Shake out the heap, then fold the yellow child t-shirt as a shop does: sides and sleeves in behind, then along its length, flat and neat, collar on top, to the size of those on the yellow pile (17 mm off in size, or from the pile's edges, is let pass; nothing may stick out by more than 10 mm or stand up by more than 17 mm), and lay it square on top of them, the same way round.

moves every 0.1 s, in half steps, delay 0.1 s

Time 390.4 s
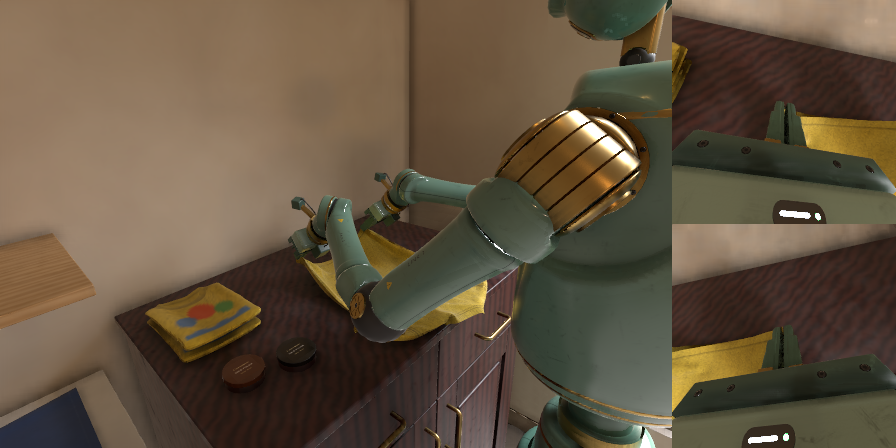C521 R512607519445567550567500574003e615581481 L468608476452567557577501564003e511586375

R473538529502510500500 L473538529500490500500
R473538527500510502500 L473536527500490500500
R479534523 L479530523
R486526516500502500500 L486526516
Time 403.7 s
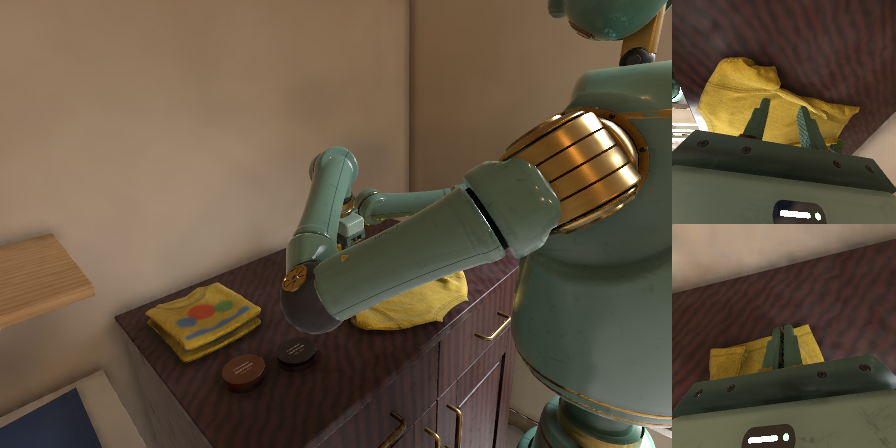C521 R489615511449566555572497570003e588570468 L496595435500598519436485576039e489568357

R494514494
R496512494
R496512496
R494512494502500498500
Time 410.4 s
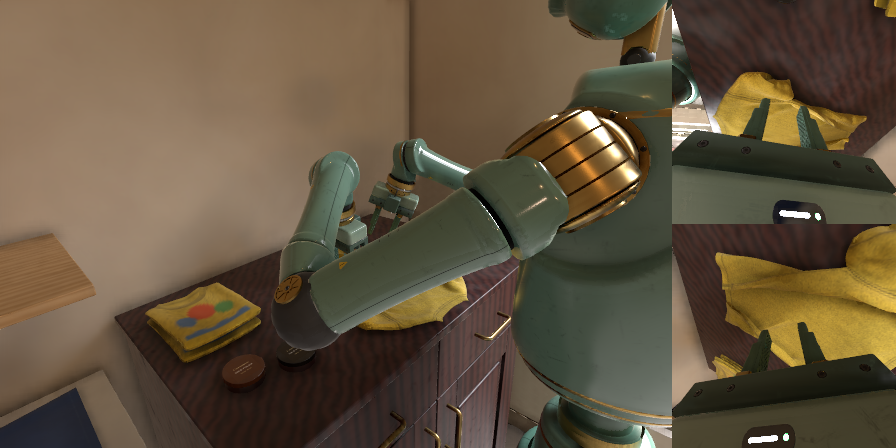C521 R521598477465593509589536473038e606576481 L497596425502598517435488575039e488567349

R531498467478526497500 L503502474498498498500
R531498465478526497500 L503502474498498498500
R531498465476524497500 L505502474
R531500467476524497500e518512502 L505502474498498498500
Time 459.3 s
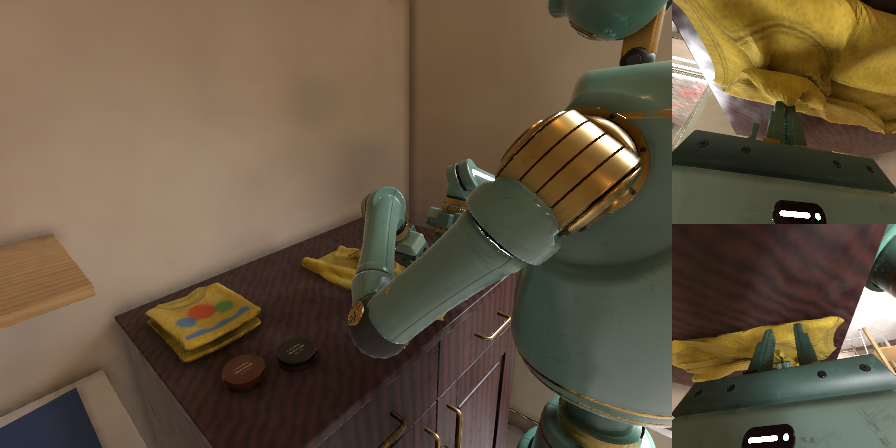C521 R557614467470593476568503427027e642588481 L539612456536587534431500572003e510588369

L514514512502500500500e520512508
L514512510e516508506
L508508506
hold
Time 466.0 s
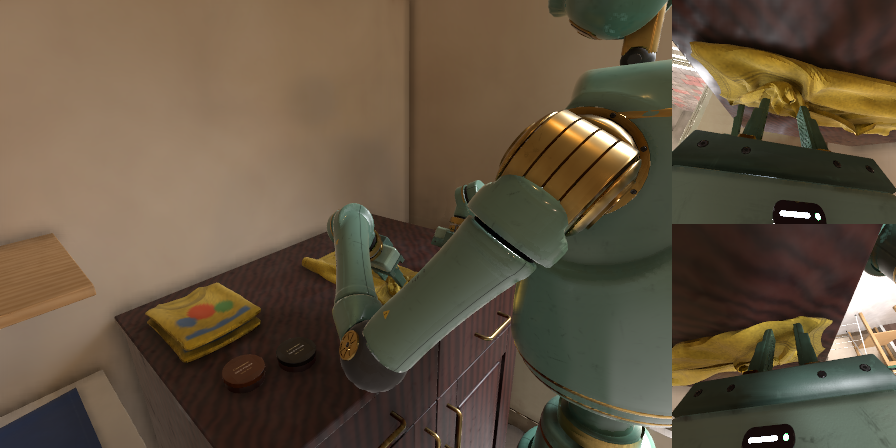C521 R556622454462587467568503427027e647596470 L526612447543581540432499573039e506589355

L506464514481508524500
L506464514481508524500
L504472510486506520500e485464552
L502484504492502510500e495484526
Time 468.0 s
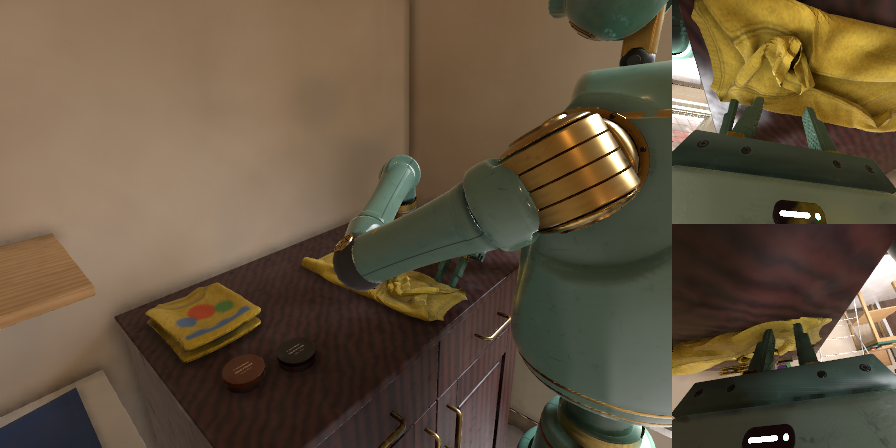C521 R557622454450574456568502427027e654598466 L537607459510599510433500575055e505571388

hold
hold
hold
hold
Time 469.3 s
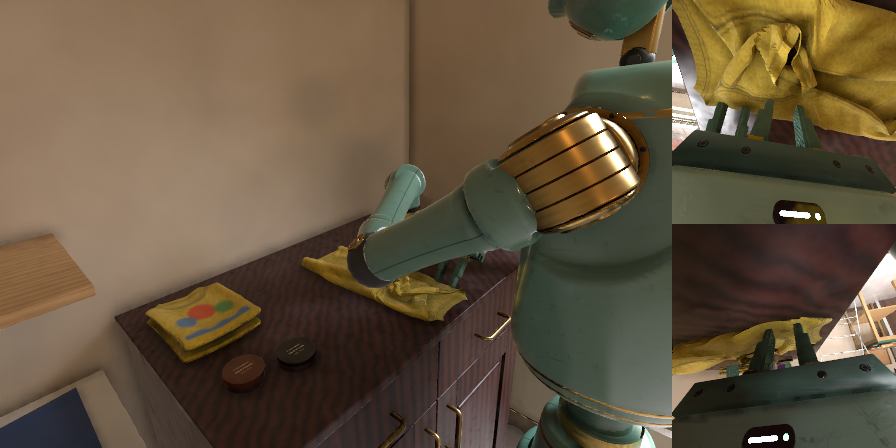C521 R557622454450574456568502427027e654598466 L538615463506600505433500575028e511573392

L500524500
L500524498498500502500
L494514492496500504500
L486504486496500506500
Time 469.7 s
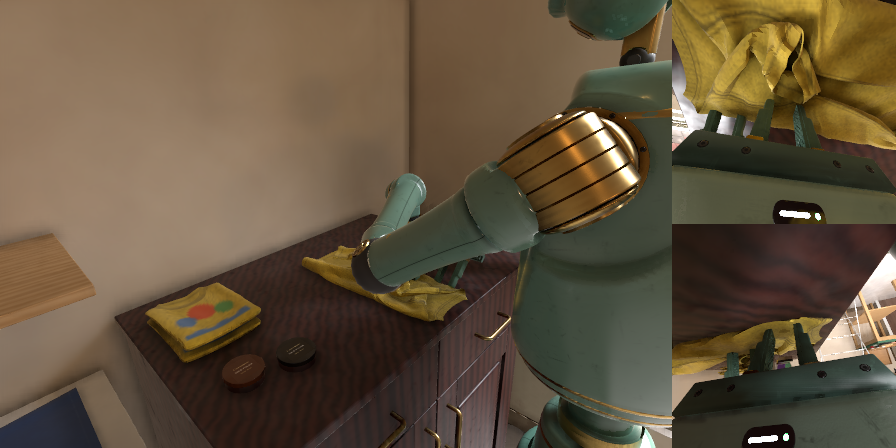C521 R557622454450574456568502427027e654598466 L538620463505600505433500575028e513576392

L482500484494500506500
L480500482492500506500
L480500482492500508500
L482500482494500508500
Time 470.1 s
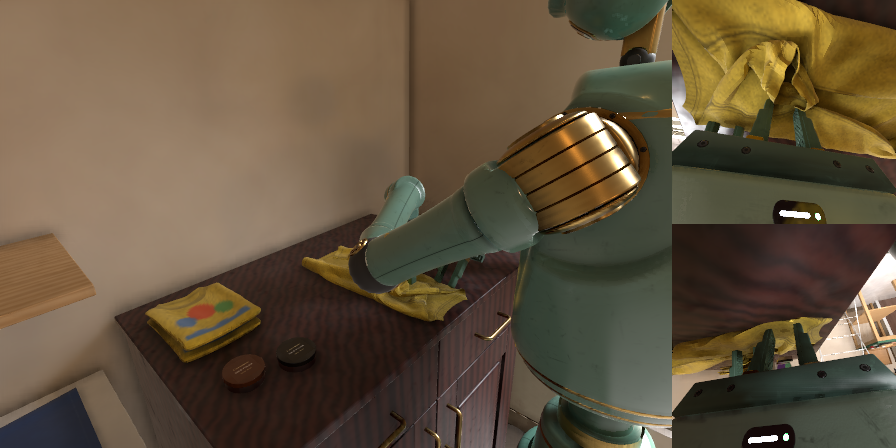C521 R557622454450574456568502427027e654598466 L534621460501600500433500575028e511575391

L482500482494500506500
L480500482494500506500
L478500483
L480500482498500502500
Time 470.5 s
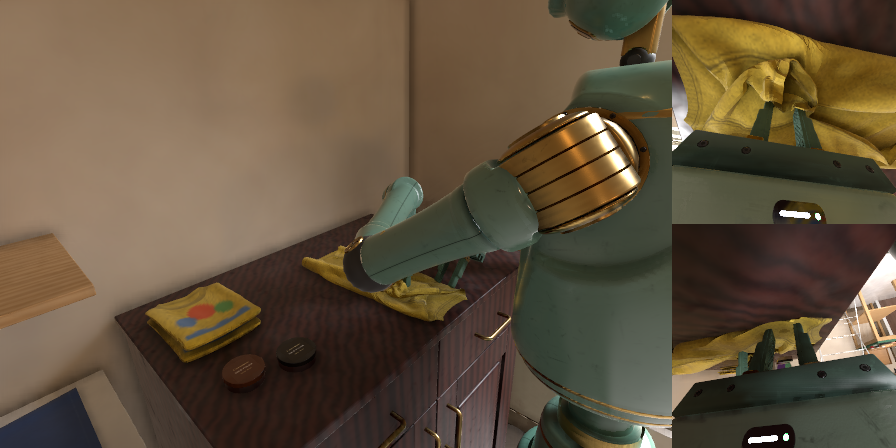C521 R557622454450574456568502427027e654598466 L530621456496600496433500575028e509573390

L480500482
L478500481
L478500483e490506480
L478500483
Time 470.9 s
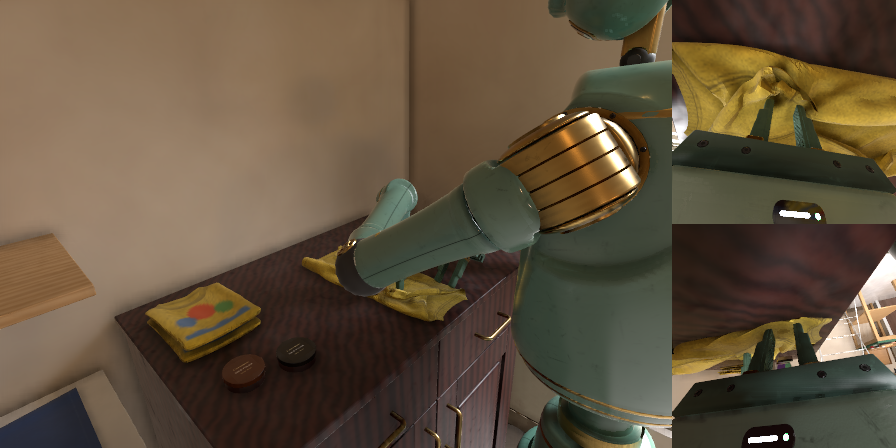C521 R557622454450574456568502427027e654598466 L526621452495600495433500575028e506573386

L482500484502500496500
L484498486506500492500
L484498488510500492500
L484500488510500492500
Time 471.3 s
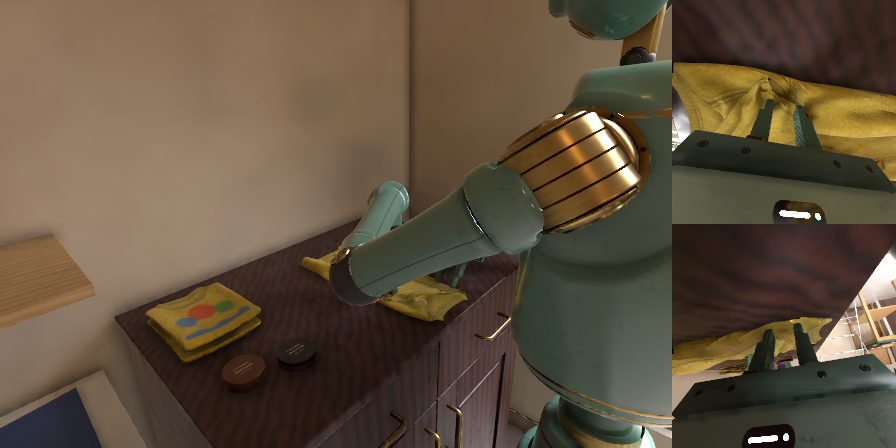C521 R557622454450574456568502427027e654598466 L522621449498600497434500575028e503575381

L484498490508500490500
L486498490508500490500
L490498492
hold
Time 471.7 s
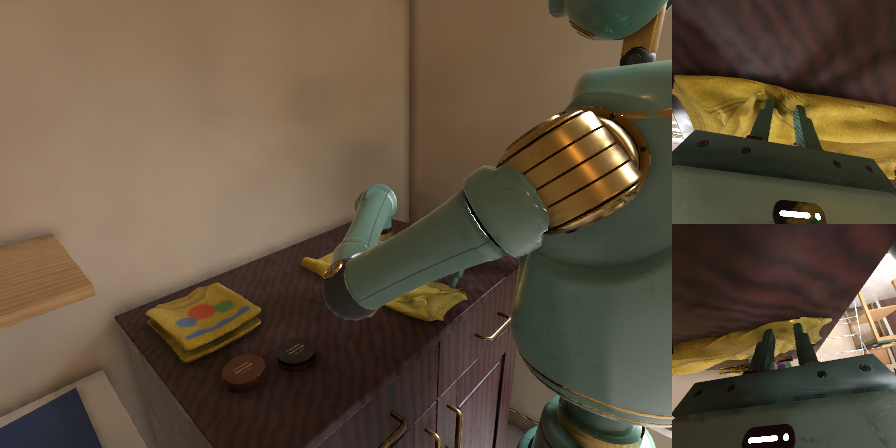C521 R557622454450574456568502427027e654598466 L518621447504600504434500575028e501577375

hold
hold
R504490502500500500539 L496492496504500498538
R508482506e504498504 L492482492506500494500
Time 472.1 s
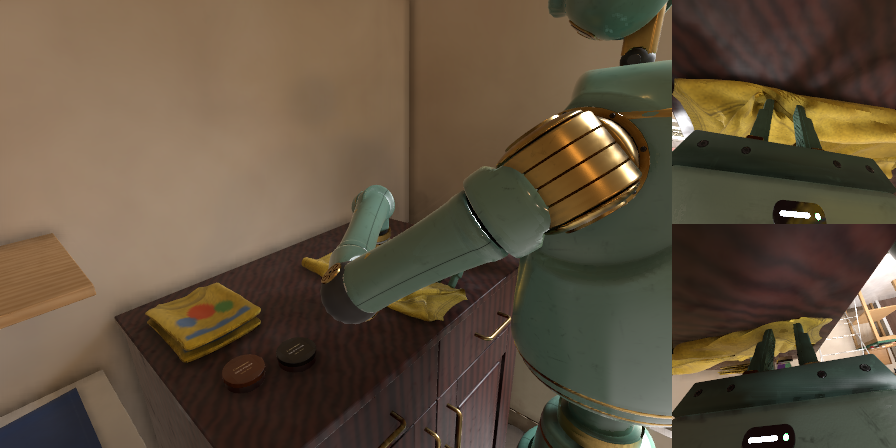C521 R557622454450574456568502427027e654598466 L518621447505600504433500575028e501577374

R508478508e506496508 L490478490506500494500
R506476508502500500500 L488476492506500494500
R497470522510500492500 L488470494508500496500
R487462536520500484500 L488462498508502500500
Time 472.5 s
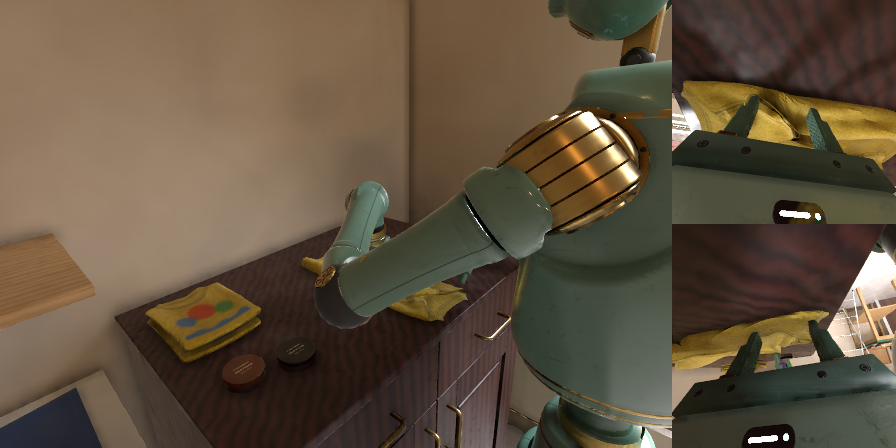C521 R558618456450574456568503427066e655597468 L516617445509599509433499575066e498576370

R481456542526500479500 L486458502508502502500
R481456542527500477500 L486458502508502502500
R483456544527500477500 L486458500510502502500e490490492
R483454544527498477500 L488458500510502502500
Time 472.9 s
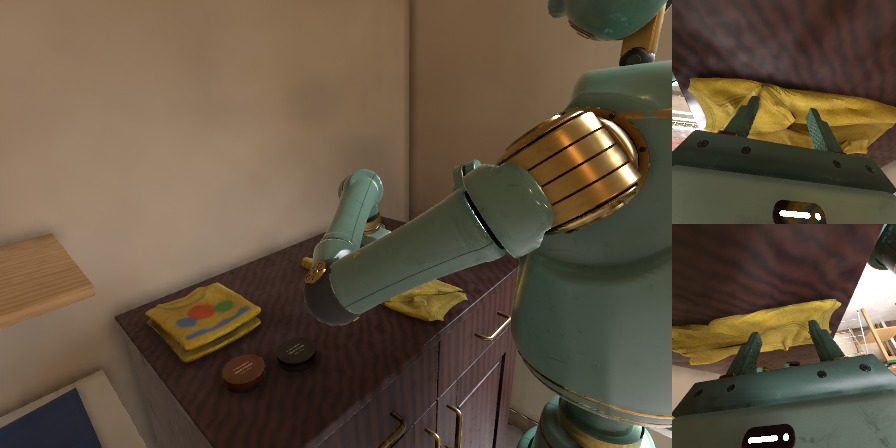C521 R555609464460587469568505427066e644589481 L513609445509599515434494575066e495573368

R481454544526498479500 L488458502508502502500
R481456540526500481500e439442539 L488460502508502502500
R489470526516500488500e460462521 L492474502
hold
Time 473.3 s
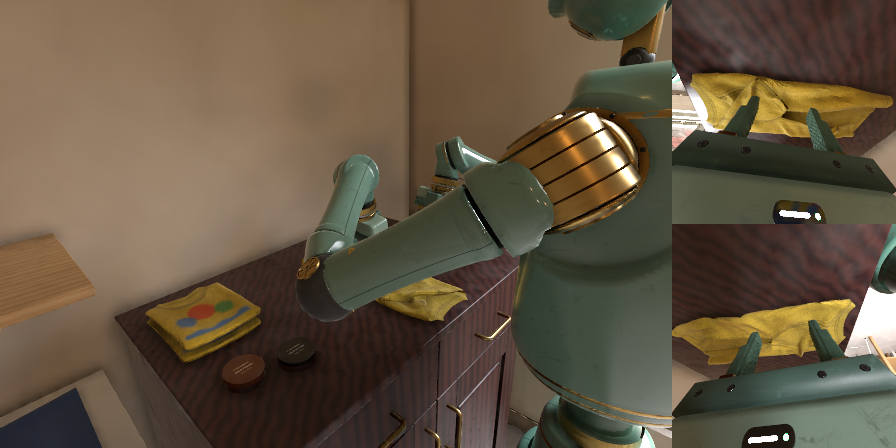C521 R551600473474596487570509429066e631576491 L510600446507597521436488576066e492570366

hold
R502500500500500500500
R498502496500500500533 L504502498500500498533
R488518482498500498500 L518518490500498494500
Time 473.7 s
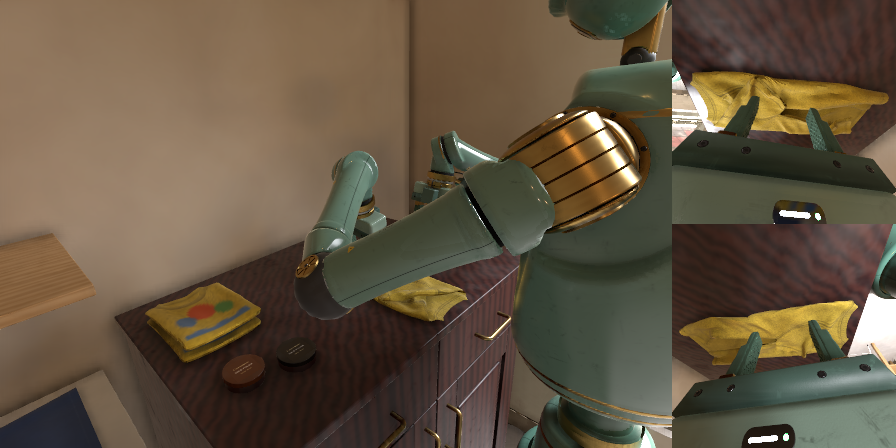C521 R550598474476597489570509429066e629574492 L510599446508597522436488576066e492569366

R477534467494500496500 L532536483502496488500
R469542459492500496500 L540546479502496484500
R467542459492502496500 L540546479502496482500
R469544461494502496500 L542546479500494482500
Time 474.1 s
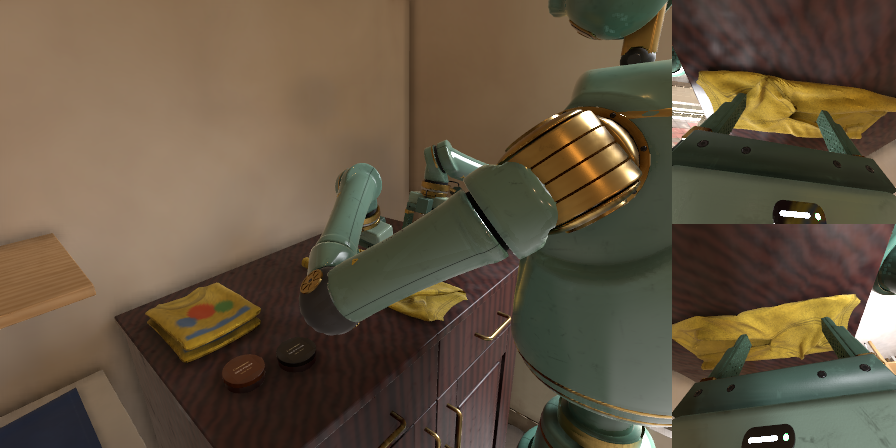C521 R546604469479597486570505429099e625577489 L515605443514596523433492574099e494574363

R471542463494502496500e471528465 L540546481500494484500e527540471
R481536474e481526470 L530538489500498488500
R492530488e495520478 L518528500
R498528496500500500500 L510524504500500500500
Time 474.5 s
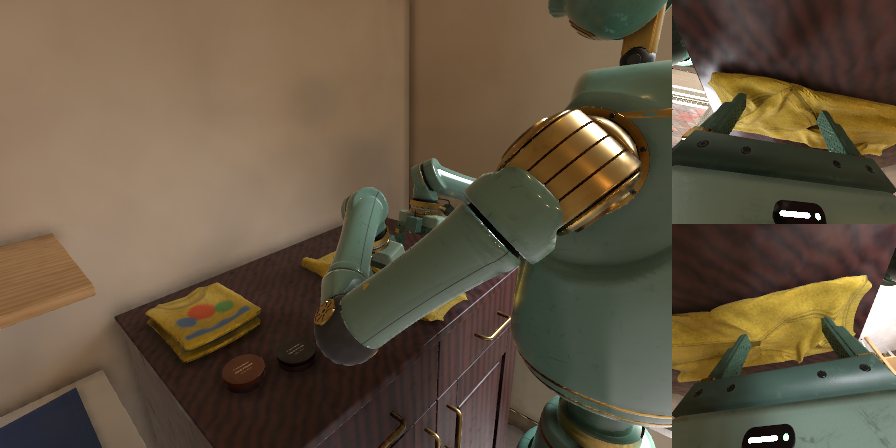C521 R540613461482597482569500428099e619583482 L523615440524594523431500572099e499582357

R498528498 L508522504
R498524498 L506522502
R498518498 L502520500
R500518500 L500518500
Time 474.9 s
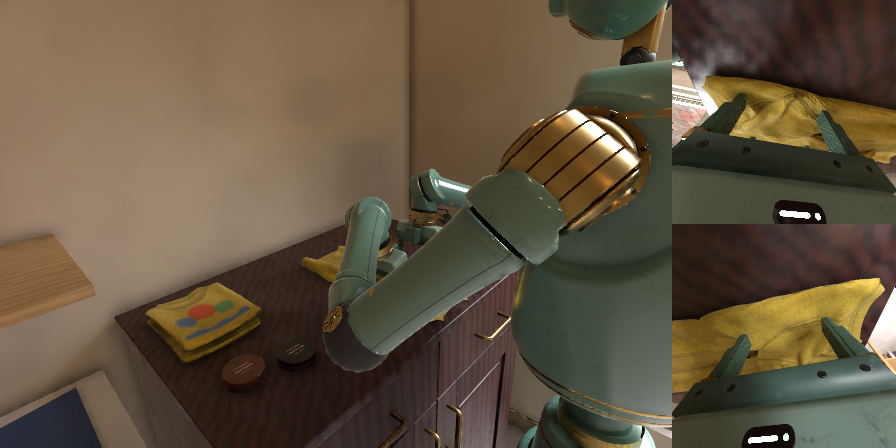C521 R540619461482597482569499428099e619585479 L525620441525594523431500572099e502584357

R502516500 L500516500
R502510500 L500510500
L500504498500500500497
L500502498500500500509
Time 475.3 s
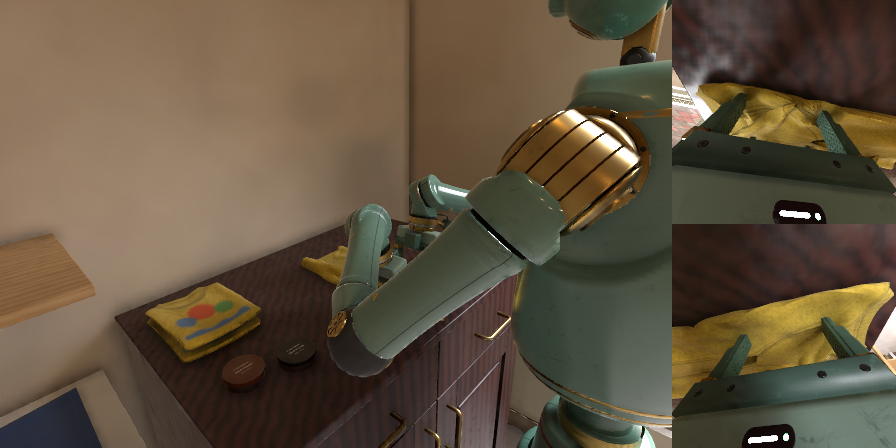C521 R540622461482597482569500428099e620587478 L525623441525594524431500572099e503586357

hold
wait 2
R502498502
R506498506
R508500508
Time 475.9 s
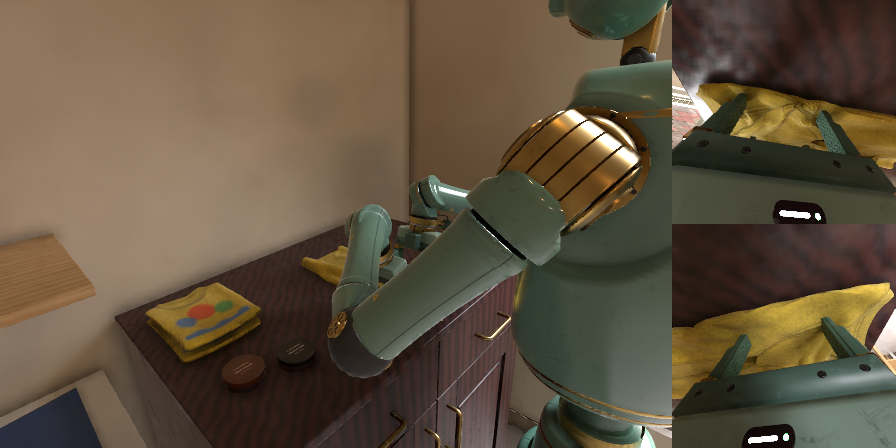C521 R540622461482597482569500428099e620587478 L525623441525594524431500572098e503586357

R508500506
R506498506
R508498506
R508500506
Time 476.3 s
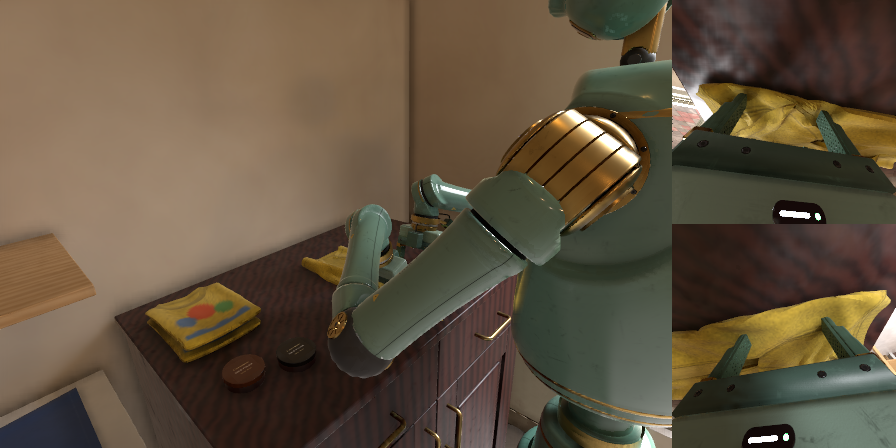C521 R541622463481597482569500428099e622586479 L525623441525594524431500572098e503586357

R508502506
R506500508
R506500506
R504498504
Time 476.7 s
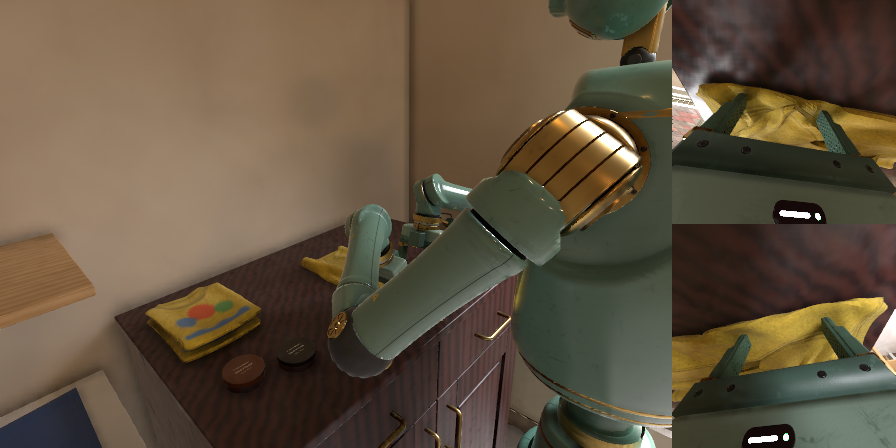C521 R543622464482597482569500428099e623586480 L525623441525594524431500572098e503586357

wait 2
R500500500
hold
R502502500
L500500500
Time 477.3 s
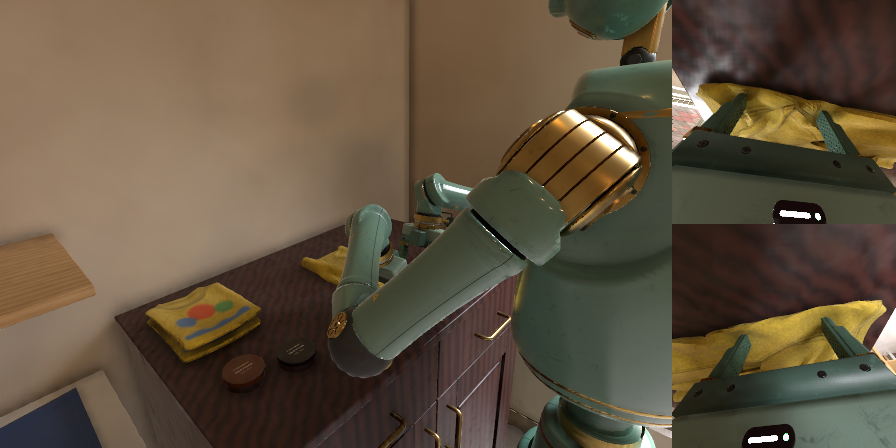C521 R543622465482597482569500428099e624586480 L525623441524594524431500572098e503586357

R506490498498500502500 L498488502498500502500
R508476494 L496476506496500504500
R510468492496500504500 L496468506494500504500
R506468496e504496506 L492470508494500504500
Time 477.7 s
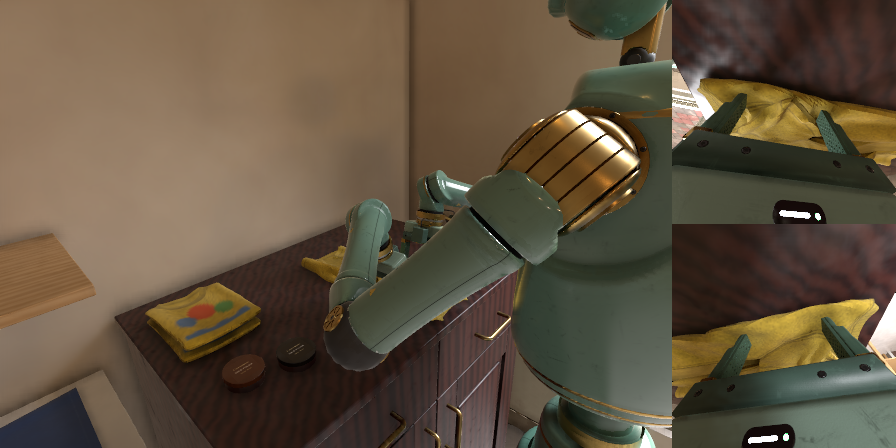C521 R545620464480596481569500428099e625586481 L524620441523595522431500572098e502584358

R486482516498500502500 L477482523
R465494537 L459494539
R453502549 L451500547e507492540
R455504549 L453504545
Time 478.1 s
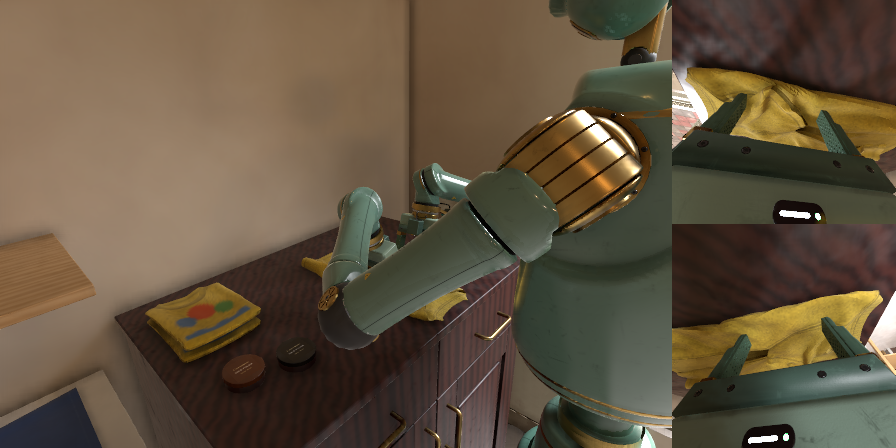C521 R540616468479596479570500428099e623584482 L518617447522596520431501572098e500580364

R475512531 L471514527
R492522512 L488522510
R500528502 L498528500
R502528500 L500526498
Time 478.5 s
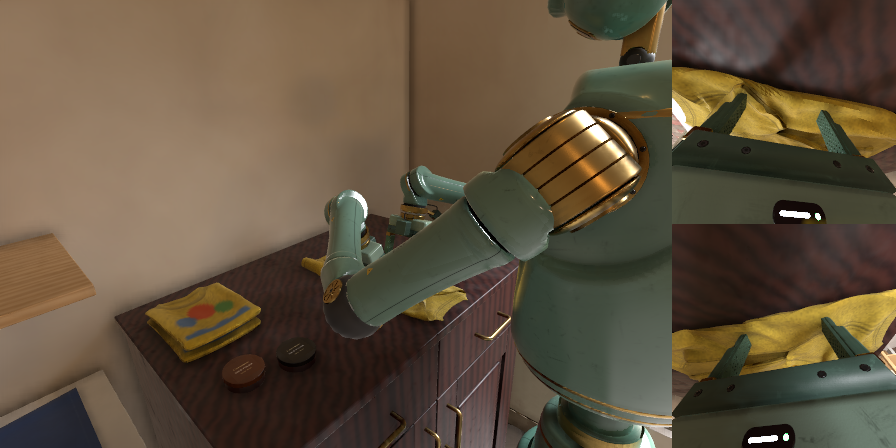C521 R536620474479596479570499428099e618583481 L513620452522596520431501572098e502580370

R502518500 L500518498
hold
hold
hold
R500488500 L502492500
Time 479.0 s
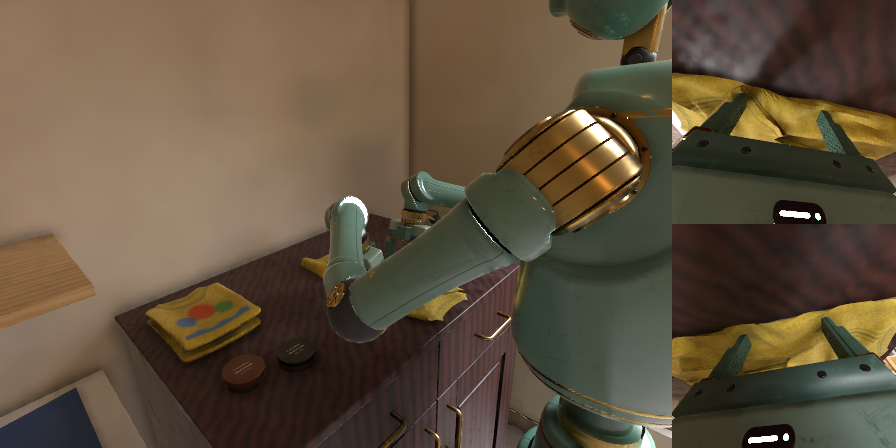C521 R536623474479596479569500428099e619584480 L512623452522596520431500572098e503581369

R500476500 L502478500
R498468500 L500468502
R498468500 L498468502
R498478500 L500480502
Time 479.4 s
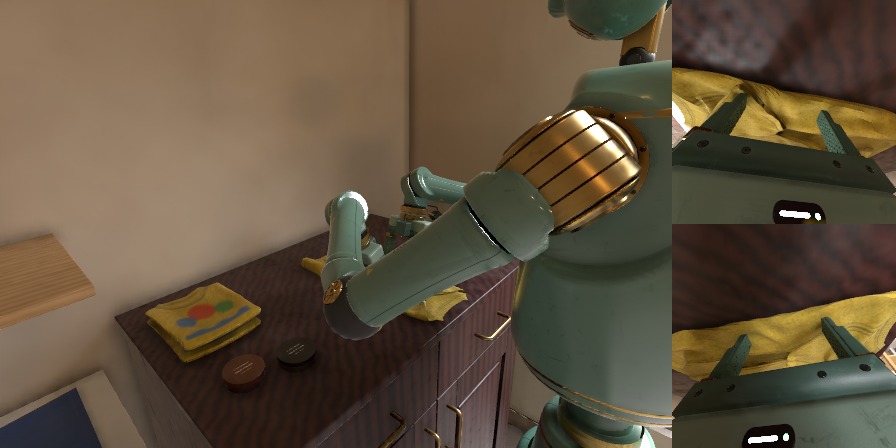C521 R536619474479596480569500428099e618583481 L513619452521596520431500572098e501580369

L500492500
hold
hold
R477500527500500500460 L477498527500500500460
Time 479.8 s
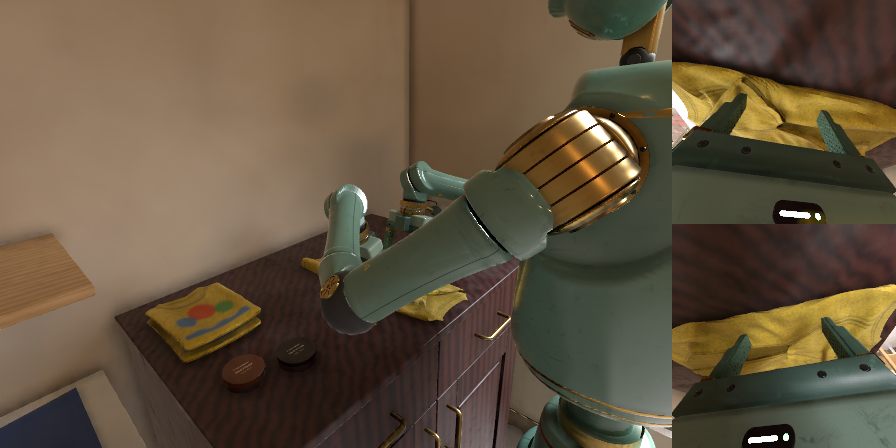C521 R535616474479596480569500428099e617581482 L512616452521596520431500572098e500579370

R453500553500500500460 L451498553500500500460
R440498569500500500460e436468493 L438498567500500500460
R440498569500500500480 L436498568500500502476
R440496567 L438496565
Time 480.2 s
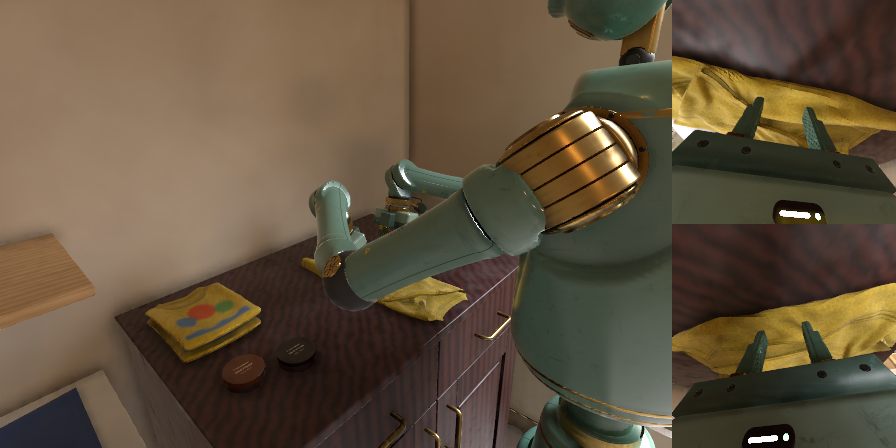C521 R526616485480596479570499428039e609577482 L502616463522596519431501572042e502574379

R443496561 L441496561502498502500
R463498541 L463498539
R486498516 L486498514
L498498500502500502500
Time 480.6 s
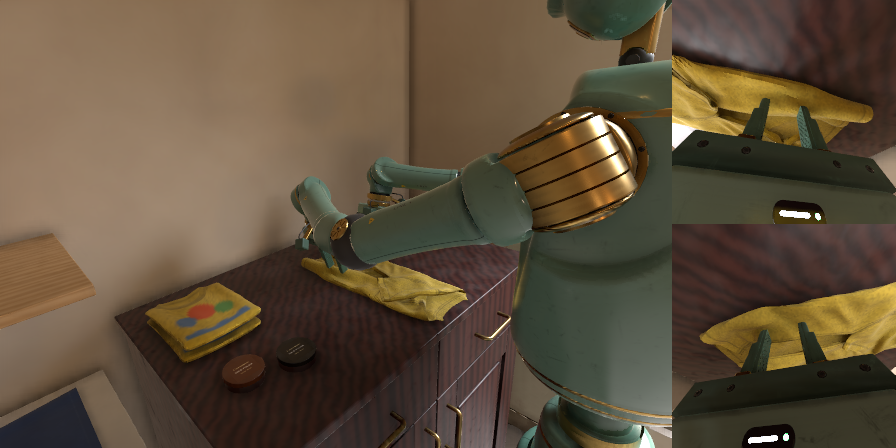C521 R516616495480596478570499428039e595566480 L493616473522596520431501572039e505565393

hold
L500500500
R498500500502498502494
R496494502510490506500 L500504500
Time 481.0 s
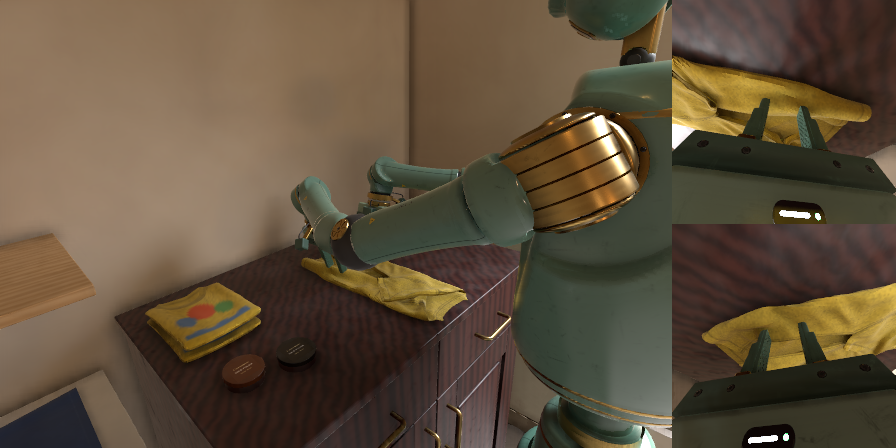C521 R516616495479596479569500428039e595566480 L493616473521596520431500572039e505565393

R492488504518480510500 L500508498
R490484506522476509500 L500510498
R488484506522474509500 L500510500
R486484506524474511500 L498510500
